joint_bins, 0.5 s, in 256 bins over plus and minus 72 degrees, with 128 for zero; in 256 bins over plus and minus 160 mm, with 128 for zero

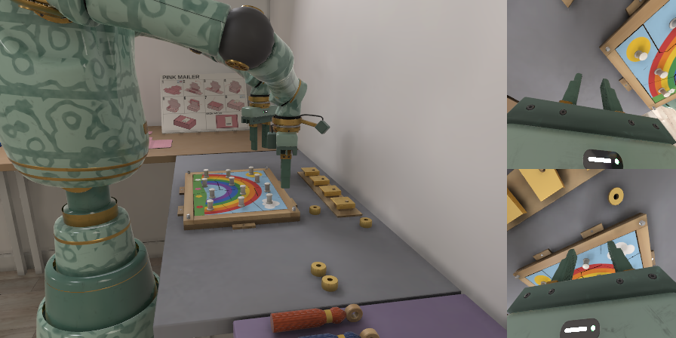R joints 79 15 -104 78 103 -82 103, 475 -56 64, -2 0 -100, -21 -98 0, 58. L joints 82 42 -104 96 101 -81 24, 460 221 85, -1 -1 -100, -83 -56 1, 36. Torso joints 372. Base. Camera 266 -912 357, 15 95 -29, 99 -16 -1

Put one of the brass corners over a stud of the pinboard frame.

124 127 138 94 133 126 75 134 128 128 128 128 128 128 128 83 128 128 128 128
